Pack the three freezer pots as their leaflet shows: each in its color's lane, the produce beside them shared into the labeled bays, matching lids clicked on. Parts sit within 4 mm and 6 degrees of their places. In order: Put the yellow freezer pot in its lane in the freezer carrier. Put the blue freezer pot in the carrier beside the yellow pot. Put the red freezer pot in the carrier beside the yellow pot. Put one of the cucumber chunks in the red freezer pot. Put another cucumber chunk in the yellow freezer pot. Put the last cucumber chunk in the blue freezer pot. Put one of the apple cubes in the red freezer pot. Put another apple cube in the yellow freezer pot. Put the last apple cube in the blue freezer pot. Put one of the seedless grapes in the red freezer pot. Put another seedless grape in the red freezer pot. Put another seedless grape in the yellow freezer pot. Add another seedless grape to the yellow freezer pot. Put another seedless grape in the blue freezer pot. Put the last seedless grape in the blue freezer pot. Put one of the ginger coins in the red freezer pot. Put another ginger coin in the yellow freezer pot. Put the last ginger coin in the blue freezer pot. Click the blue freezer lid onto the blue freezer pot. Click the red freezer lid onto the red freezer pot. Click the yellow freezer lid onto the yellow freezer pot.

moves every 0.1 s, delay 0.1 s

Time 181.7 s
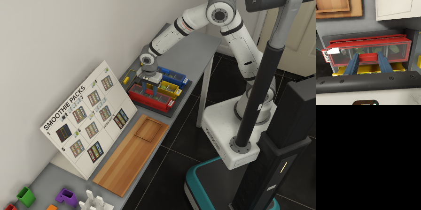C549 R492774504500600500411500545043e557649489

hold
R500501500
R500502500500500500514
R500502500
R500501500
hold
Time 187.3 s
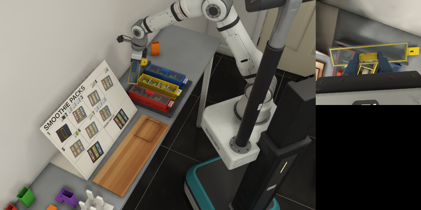C549 R475761533482598500500500600043e557652500

R533502488500462499500
R533504488500462499500
R532507488500462500500
R532511489500463500500
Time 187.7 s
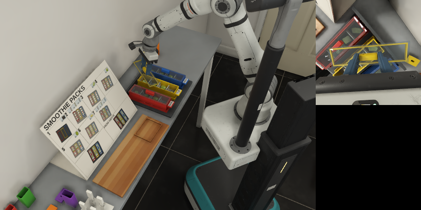C549 R488761528485599491449500586043e564648499

R528513491501466500500
R523515492500472500500
R515517494500481500500
R510517497500489500500
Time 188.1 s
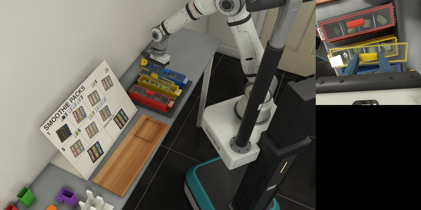C549 R500766524491598485415500553043e567646500

R505511499
R502504499500498500500
hold
hold
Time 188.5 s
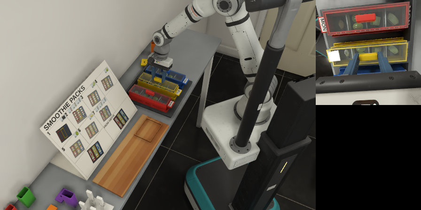C549 R503771523492598484410500545043e565647501

R499501501
R499502502
R499504502
R500504501
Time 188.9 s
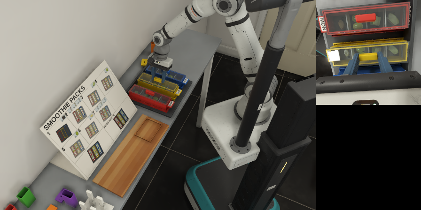C549 R502772523492598484410500544043e565648501

R500504500
R500504499
R500505499
R500506500
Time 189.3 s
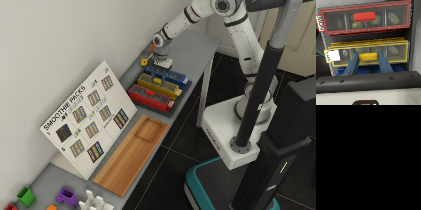C549 R502773524492598484410500544043e564648502

R500506500
R500508500
R500510500
R500513500
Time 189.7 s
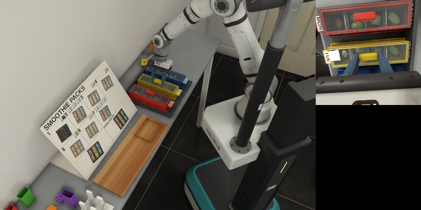C549 R502774524492598484410500544043e563649502

hold
hold
R500508500
R500505500
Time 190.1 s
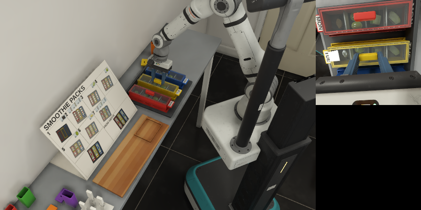C549 R502774524493598484410500544043e563649502

R500502500
R500499500
R500498500
R500496500
